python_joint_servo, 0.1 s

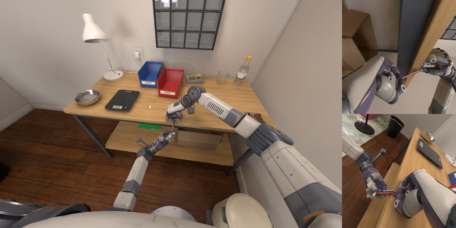R joints 66 13 -69 70 88 -67 -40, 569 64 736, -4 1 -100, 3 100 1, 0, tips 17 41 105, 20 50 106, 6 45 63, -10 43 56, -22 42 51. L joints 2 -3 2 72 -62 59 -171, 520 52 686, 8 -79 61, -94 14 31, 0, tips 22 -40 107, 19 -53 110, 6 -45 63, -10 -43 56, -22 -42 51. Torso joints 534. Head 8 46. Camera 124 12 1248, 70 10 -71, 15 -99 0
right.servo_j([1.155, 0.221, -1.204, 1.214, 1.544, -1.175, -0.703])
right.gripper.move(0.000)
right.move_thumb(0.017, 0.041, 0.105)
right.move_index(0.020, 0.050, 0.106)
right.move_middle(0.006, 0.045, 0.063)
right.move_ring(-0.010, 0.043, 0.056)
right.move_little(-0.022, 0.042, 0.051)
left.servo_j([0.033, -0.056, 0.041, 1.260, -1.079, 1.034, -2.980])
left.gripper.move(0.000)
left.move_thumb(0.022, -0.040, 0.107)
left.move_index(0.019, -0.053, 0.110)
left.move_middle(0.006, -0.045, 0.063)
left.move_ring(-0.010, -0.043, 0.056)
left.move_little(-0.022, -0.042, 0.051)
torso.move(0.534)
head.move(0.147, 0.796)

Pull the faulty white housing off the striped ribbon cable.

right.servo_j([1.160, 0.211, -1.202, 1.190, 1.551, -1.183, -0.714])
right.move_thumb(0.021, 0.063, 0.090)
right.move_index(0.024, 0.031, 0.091)
right.move_middle(0.006, 0.045, 0.064)
left.servo_j([0.037, -0.068, 0.062, 1.256, -1.103, 1.045, -2.964])
left.gripper.move(0.001)
left.move_thumb(0.022, -0.061, 0.089)
left.move_index(0.024, -0.030, 0.089)
left.move_ring(-0.010, -0.042, 0.056)
torso.move(0.532)
